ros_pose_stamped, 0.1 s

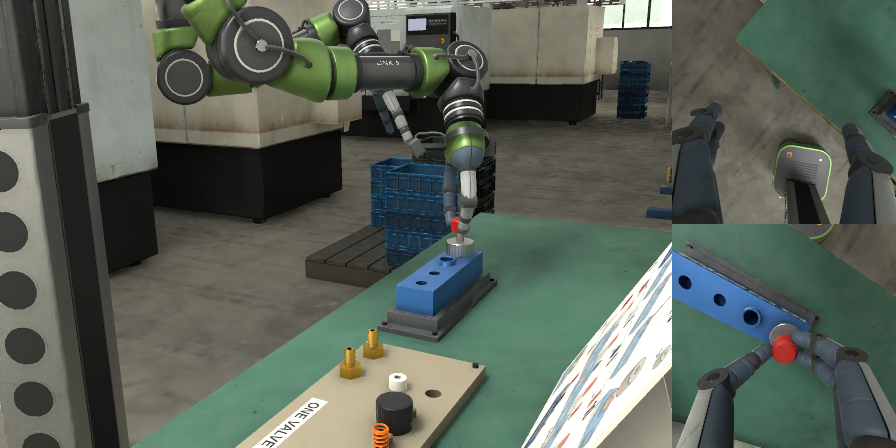R 569 -78 118, -3 -1 -100, -4 100 -1, 21, tips 0 -20 145, 12 17 147, -12 18 146. L 507 237 219, 37 7 -93, 8 -100 -4, 126, tips 0 75 145, 12 -74 147, -12 -74 147. Base. Camera 376 -1107 397, 0 97 -26, 100 -1 -3
right_pose: {position: {x: 0.5690, y: -0.0780, z: 0.1179}, orientation: {x: 0.018, y: -1.000, z: 0.007, w: 0.017}}
right_gripper: {position: 0.0207}
right_thumb: {thumb_x: 0.0000, thumb_y: -0.0200, thumb_z: 0.1455}
right_index: {index_x: 0.0115, index_y: 0.0174, index_z: 0.1466}
right_middle: {middle_x: -0.0115, middle_y: 0.0182, middle_z: 0.1464}
left_pose: {position: {x: 0.5066, y: 0.2367, z: 0.2189}, orientation: {x: -0.981, y: -0.037, z: -0.190, w: 0.029}}
left_gripper: {position: 0.1261}
left_thumb: {thumb_x: 0.0000, thumb_y: 0.0752, thumb_z: 0.1454}
left_index: {index_x: 0.0115, index_y: -0.0741, index_z: 0.1465}
left_middle: {middle_x: -0.0115, middle_y: -0.0741, middle_z: 0.1465}
base: {forward: 0.0000, left: 0.0000, turn_left: 0.000}

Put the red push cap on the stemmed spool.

right_pose: {position: {x: 0.5688, y: -0.0780, z: 0.1180}, orientation: {x: 0.018, y: -1.000, z: 0.007, w: 0.018}}
right_gripper: {position: 0.0234}
right_thumb: {thumb_x: 0.0000, thumb_y: -0.0220, thumb_z: 0.1455}
right_index: {index_x: 0.0115, index_y: 0.0194, index_z: 0.1466}
right_middle: {middle_x: -0.0115, middle_y: 0.0202, middle_z: 0.1464}
left_pose: {position: {x: 0.5067, y: 0.2368, z: 0.2189}, orientation: {x: -0.981, y: -0.037, z: -0.190, w: 0.029}}
base: {forward: 0.0000, left: -0.0002, turn_left: 0.000}
